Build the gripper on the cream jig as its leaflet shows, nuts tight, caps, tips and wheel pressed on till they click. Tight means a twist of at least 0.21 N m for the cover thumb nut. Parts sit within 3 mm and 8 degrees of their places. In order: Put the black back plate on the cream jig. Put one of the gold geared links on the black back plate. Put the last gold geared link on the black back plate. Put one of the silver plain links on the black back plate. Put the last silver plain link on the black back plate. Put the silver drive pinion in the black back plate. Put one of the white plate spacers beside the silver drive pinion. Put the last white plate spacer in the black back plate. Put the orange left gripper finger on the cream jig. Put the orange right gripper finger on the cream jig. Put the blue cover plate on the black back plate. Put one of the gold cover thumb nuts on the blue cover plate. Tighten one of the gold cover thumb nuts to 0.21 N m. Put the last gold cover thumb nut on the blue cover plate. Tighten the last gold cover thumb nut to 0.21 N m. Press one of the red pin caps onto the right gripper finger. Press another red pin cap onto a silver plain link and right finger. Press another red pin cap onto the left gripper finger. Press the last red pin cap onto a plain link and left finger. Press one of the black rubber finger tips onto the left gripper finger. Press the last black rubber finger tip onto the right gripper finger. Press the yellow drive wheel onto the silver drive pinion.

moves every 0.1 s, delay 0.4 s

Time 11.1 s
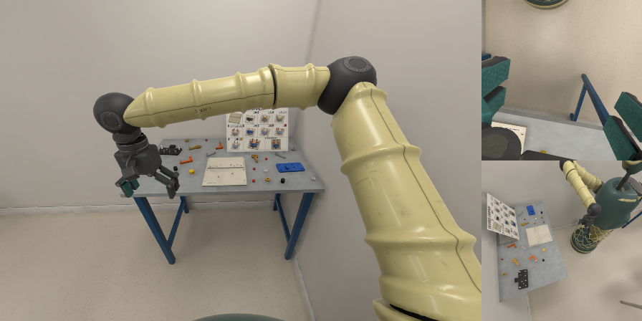C534 R438585333500600500400500503112e558515346

hold
B501500502
B503500508
B505500517
B507500525
R499500500 B510500533
R499500500 B513500541
B515501548
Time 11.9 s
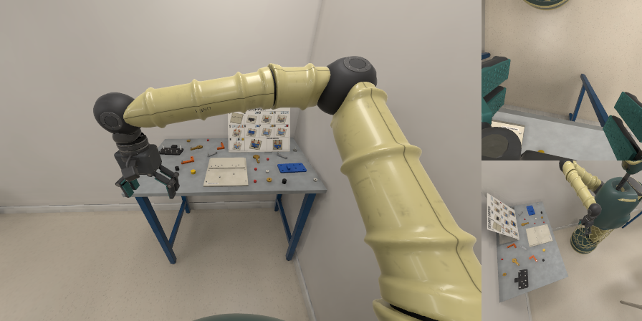C534 R438584334500600500400500502112e559515345

B517501555
R498500499 B519501560
B521501566
B522501571
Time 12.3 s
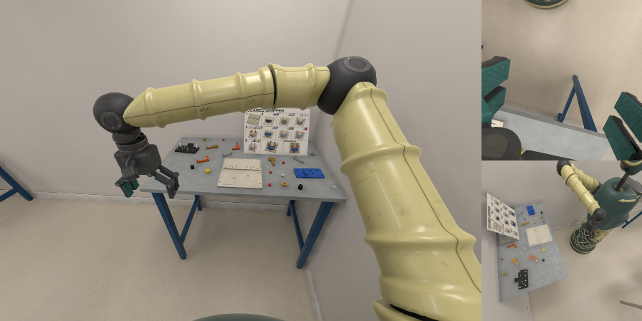C534 R438584334500600500400500502112e560515344

B523502575
B524502578
B525502579
B526502581
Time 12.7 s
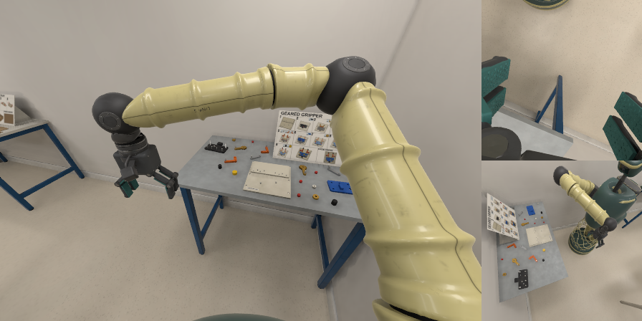C534 R438584333500600500400500502112e561515343

B526502582
B526502581
R499500499 B525502580
B525502579
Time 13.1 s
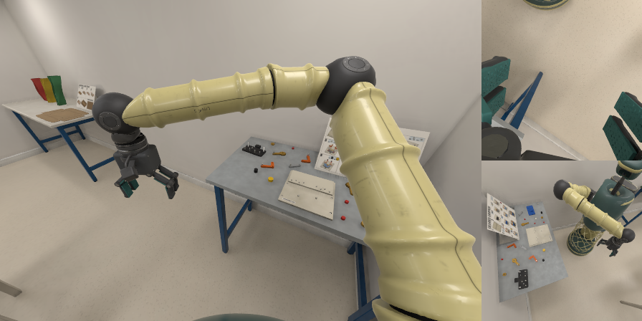C534 R438584333500600500400500502112e561515343

B524502576
B523502572
B521502567
B519502562
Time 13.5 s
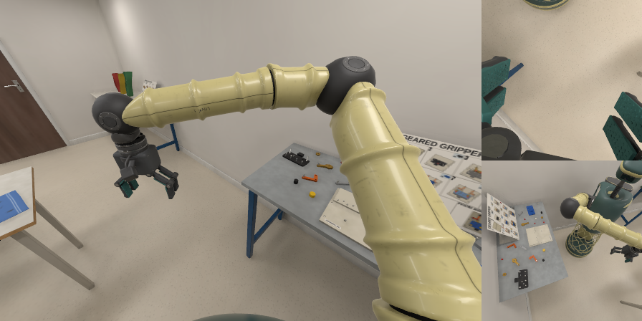C534 R438585333500600500400500502112e561515343

B518501556
B516501550
R501500500 B514501544
B511501537
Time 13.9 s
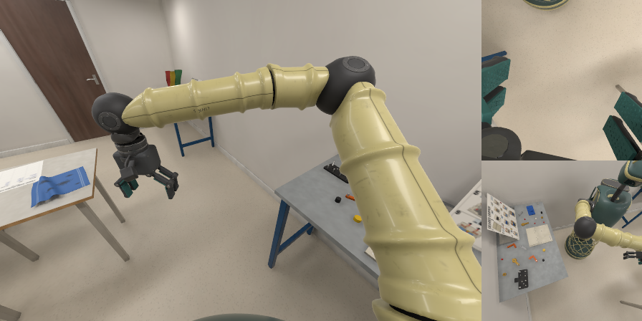C534 R438585333500600500400500502112e560515343

R501499500 B509501529
B506501520
B504501512
R501500499
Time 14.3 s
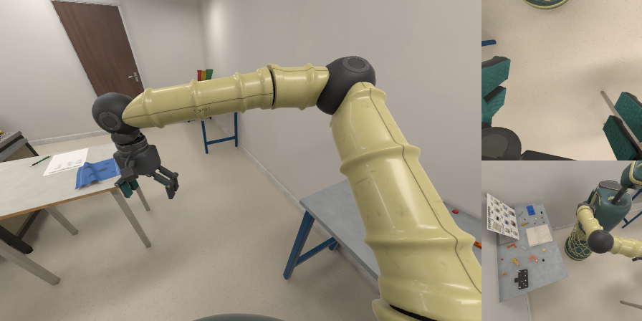C534 R438585333500600500400500502112e559515344

B507501501
B518501500
R500501503 B529501498
B538500495
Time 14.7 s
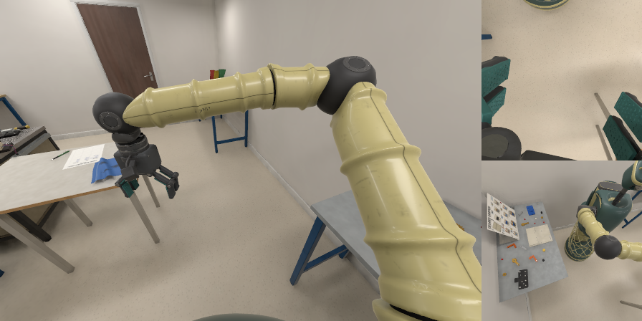C534 R438584333500600500400500502112e558515346

B546500494
B554500496
B560500497
B564500497
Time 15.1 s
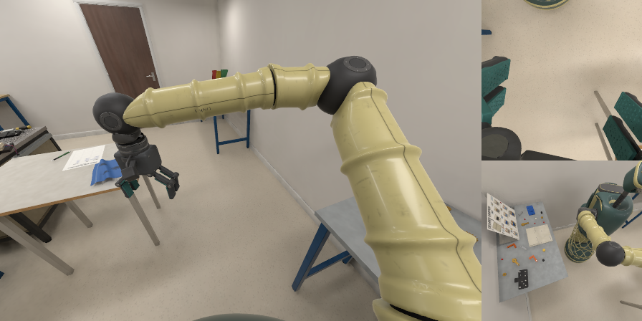C534 R438585333500600500400500502112e558515344

B566499496
B565499496
B562499499
B558499500
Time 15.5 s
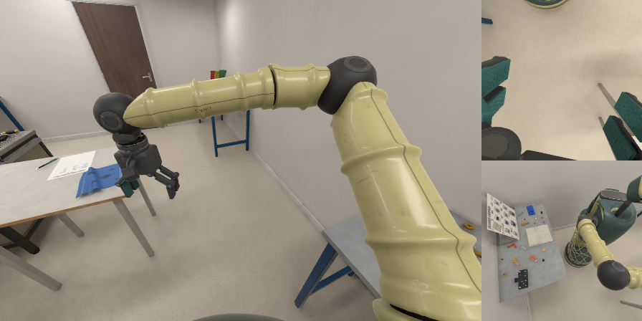C534 R438585333500600500400500502112e558515342

B552499500
B543500501
B534500501
B524499499
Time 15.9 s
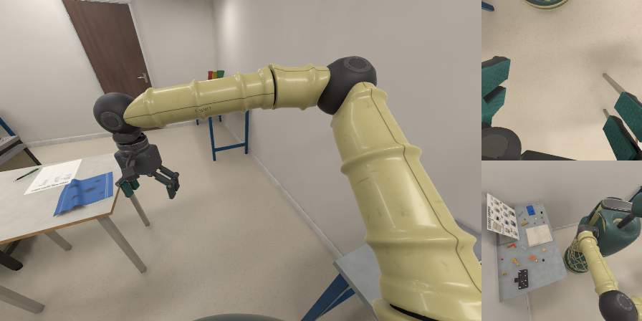C534 R438585333500600500400500502112e558515343

B512499500
B503499500
B500499495
B499499487
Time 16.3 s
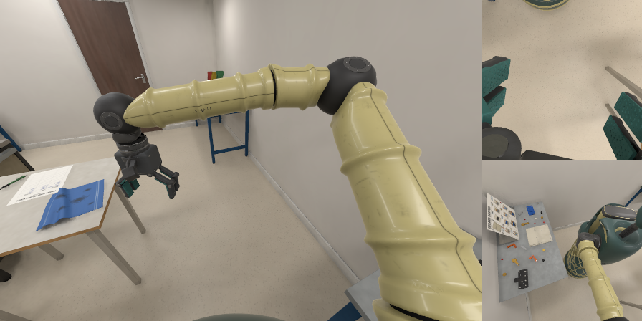C534 R438585333500600500400500502112e558515344

B499499479
B500499471
R501499500 B500499464
B500499457
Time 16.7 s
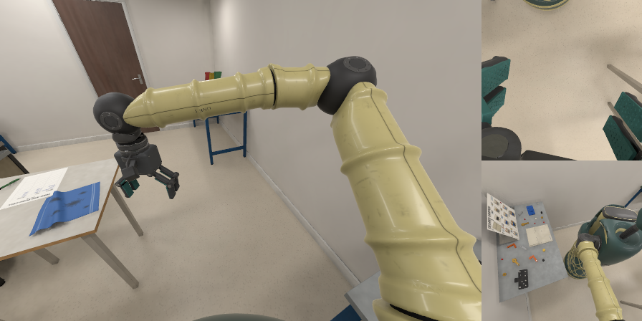C534 R438584333500600500400500502112e558515347

B500499451
B500499445
B500499439
B500499434
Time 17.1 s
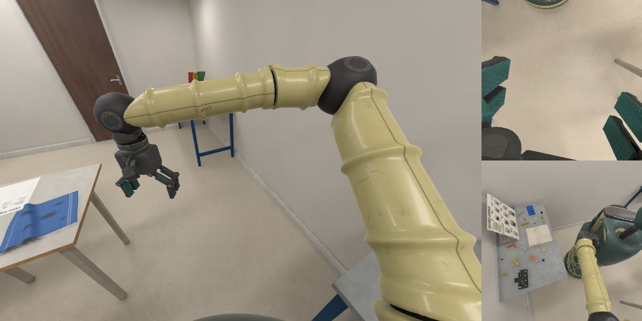C534 R439585334500600500400500502112e556515347

R501500500 B500499430
B500499426
B500499423
B500499420
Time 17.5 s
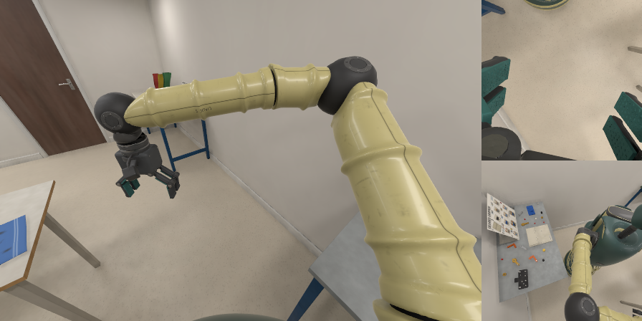C534 R439585334500600500400500502112e555515347

B500499418
B500499417
B500499417
B500499417
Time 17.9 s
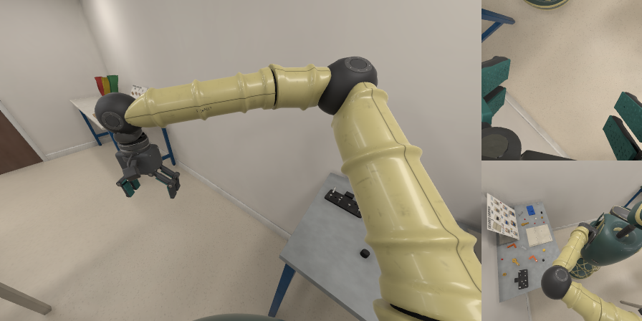C534 R439585334500600500400500502112e554515348

B500499418
B500499419
B499499421
B499499424
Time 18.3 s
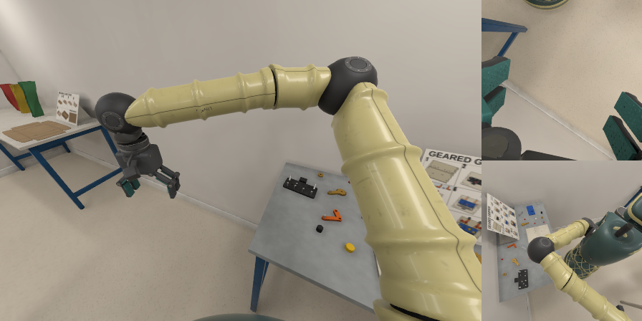C534 R439585334500600500400500502112e554515348

B500499427
B500499432
B499499437
B499499441
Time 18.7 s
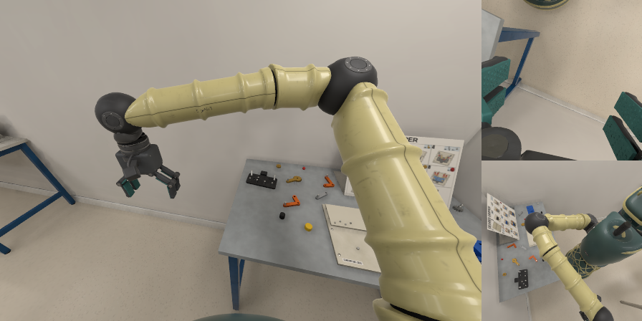C534 R439585334500600500400500502112e554515347

B500499446
B500499453
R499500500 B499499460
B499499467
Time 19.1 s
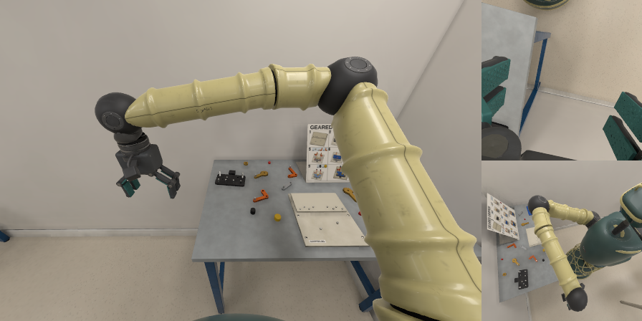C534 R439585334500600500400500502112e555515347

B500499473
B500499480
B499499488
R498500499
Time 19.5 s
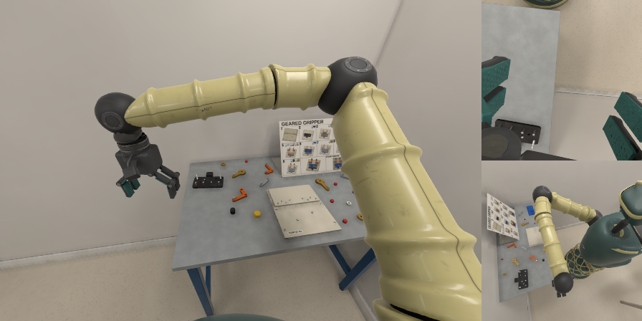C534 R439585334500600500400500502112e557515347

hold
hold
hold
hold
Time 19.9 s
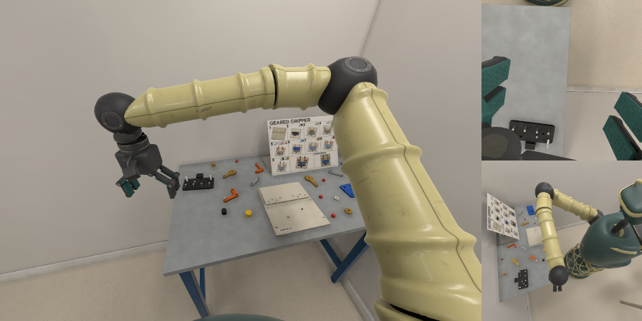C534 R439584334500600500400500502112e558515346

hold
hold
hold
R500500501 B500500500
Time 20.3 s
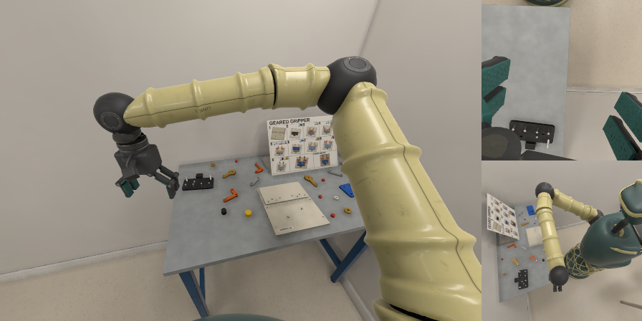C534 R438584334500600500400500502112e558515346

R498502507
R495505518499499500500e497505503
R493509530498499501500e496507504
R492513542498498501500e495510505
R492517552499498501500e493514507
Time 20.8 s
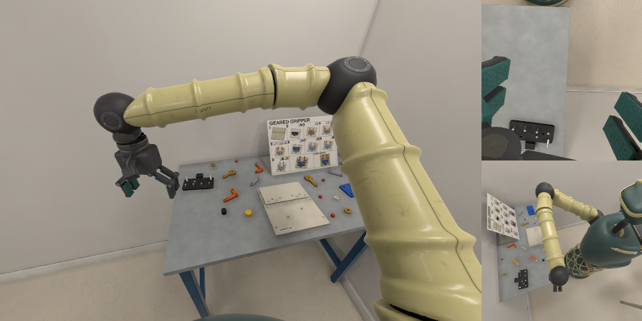C534 R438585334500600500400500502112e558515346

R494521562499498501500e492516508
R498524569499497501500e491517508
R502527573500497501500e492518507
R507529574501497501500e491519507
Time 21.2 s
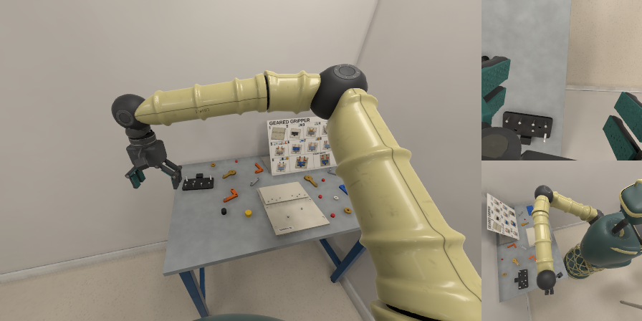C534 R435589349500600497400500500112e556518348

R512528572502497501500e492518507
R515527567503497500500e493517506
R517524560504497499500e493515505
R517521551504497499500e494512504
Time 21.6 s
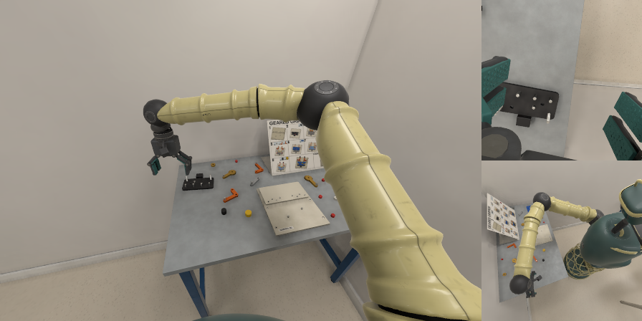C534 R434600379499600495400499496112e552526351

R515516540503497500500e496509503
R512511528503498500500e498506502
R507506516
hold
